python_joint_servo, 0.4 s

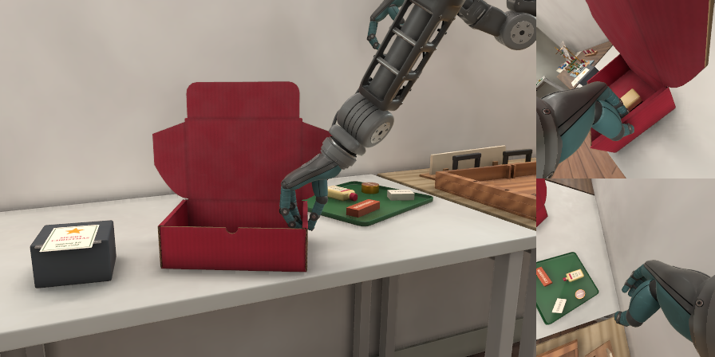R joints 6 13 -36 129 7 -105 21, 359 -60 1211, -24 -9 -97, 91 33 -26, 40, tips 15 19 124, 21 74 125, 4 75 125, -12 75 122. L joints -35 50 -20 77 -41 -20 119, 207 541 865, 0 0 -100, -86 -51 0, 4, tips 16 -35 124, 21 -55 126, 4 -53 125, -13 -52 122. Torso joints 691. Base. Camera -302 1226 1145, 64 -73 -22, -76 -66 -1
right.servo_j([0.098, 0.222, -0.624, 2.259, 0.127, -1.832, 0.370])
right.gripper.move(0.040)
right.move_thumb(0.015, 0.019, 0.124)
right.move_index(0.021, 0.074, 0.125)
right.move_middle(0.004, 0.075, 0.125)
right.move_ring(-0.012, 0.075, 0.122)
left.servo_j([-0.606, 0.870, -0.346, 1.339, -0.724, -0.348, 2.084])
left.gripper.move(0.004)
left.move_thumb(0.016, -0.035, 0.124)
left.move_index(0.021, -0.055, 0.126)
left.move_middle(0.004, -0.053, 0.125)
left.move_ring(-0.013, -0.052, 0.122)
torso.move(0.691)
base.move(0.000, 0.000, 0.000)

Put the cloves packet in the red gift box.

right.servo_j([0.097, 0.223, -0.624, 2.260, 0.126, -1.832, 0.370])
right.move_thumb(0.015, 0.018, 0.124)
left.servo_j([-0.659, 0.846, -0.314, 1.369, -0.770, -0.360, 2.101])
left.gripper.move(0.006)
left.move_thumb(0.016, -0.033, 0.124)
left.move_index(0.022, -0.056, 0.126)
left.move_middle(0.004, -0.056, 0.125)
left.move_ring(-0.013, -0.054, 0.122)
